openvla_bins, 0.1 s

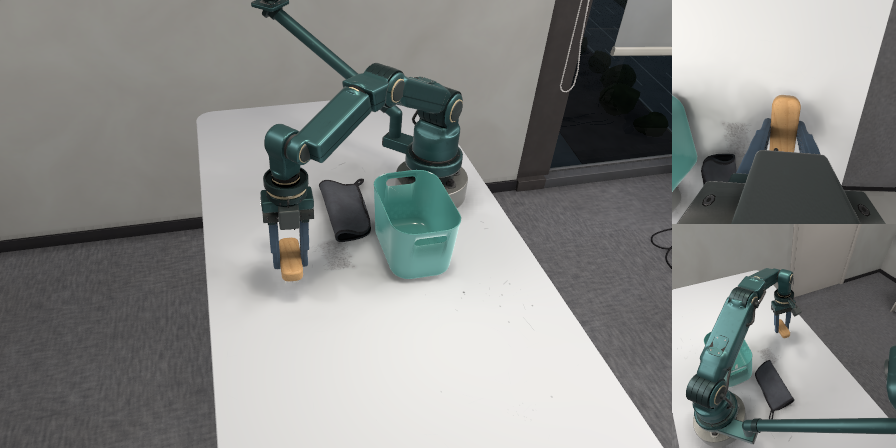R -78 61 1084, 0 78 62, -99 9 -11, 35. Camera 1709, 0 -78 -62

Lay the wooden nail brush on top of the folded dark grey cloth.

134 119 138 128 128 128 79
